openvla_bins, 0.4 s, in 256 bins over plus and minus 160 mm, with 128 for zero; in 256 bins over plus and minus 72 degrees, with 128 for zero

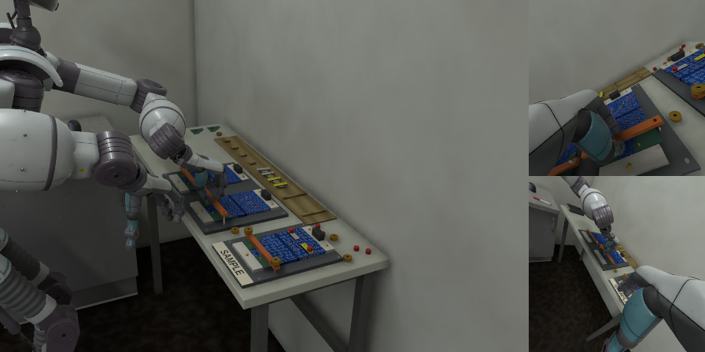R -256 120 1219, -2 90 43, 49 -36 79, 119, tips 21 -14 152, 30 130 154, 6 130 155. L -162 70 1683, 7 89 45, -84 29 -46, 1, tips 22 -43 152, 24 -73 154, 9 -56 79. Base. Camera 824, 2 -91 -42

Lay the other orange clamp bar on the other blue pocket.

128 128 128 128 128 128 255 128 128 128 128 128 128 128 128 128 128 130 129 128 128 128 0 128 128 128 128 128 128 128 128 128 128 128 128
